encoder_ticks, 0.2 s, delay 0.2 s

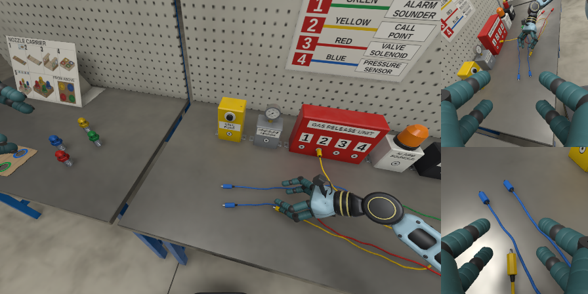R joints -30 60 5 126 94 -41 37, 393 -192 944, 41 72 -56, 86 -50 -1, 50, tips 19 -33 131, 19 33 131, -19 34 131, -19 -33 131. L joints 18 57 37 112 -50 107 -145, 340 307 1280, 18 -87 -46, -93 0 -36, 51, tips 19 33 131, 19 -33 131, -19 -33 131, -19 33 131. Torso joints 759. Base. Head 0 48. Camera 131 0 1457, 67 0 -74, 0 -100 0
1704,2727,2104,3481,3119,1580,2474,50,19,-33,131,19,33,131,-19,34,131,-19,-33,131,2253,2697,2464,3319,1477,3270,396,51,19,33,131,19,-33,131,-19,-33,131,-19,33,131,759,0,0,2048,2047,2594

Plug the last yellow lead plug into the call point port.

1673,2703,2144,3448,3212,1533,2335,51,19,-33,131,19,33,131,-19,34,131,-19,-33,131,2253,2698,2463,3319,1477,3270,396,51,19,34,131,19,-34,131,-19,-34,131,-19,34,131,759,0,0,2048,2047,2594
